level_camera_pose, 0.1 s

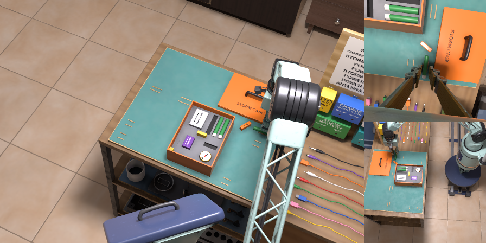R 409 1729 1116, 0 100 0, 42 1 91, 26. Base. Camera 2612, 3 84 54, 100 -4 0
R602932529500600500542501591026 B500500500

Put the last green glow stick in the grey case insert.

R602934529500600500542500591026
